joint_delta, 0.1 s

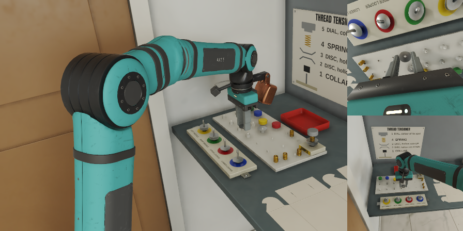R joints -37 13 94 0 73 36, 633 432 67, 0 0 -100, -2 100 0, 31. Camera 163 -444 600, 24 87 -43, 94 -32 -14

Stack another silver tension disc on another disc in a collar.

R485437561500503514494
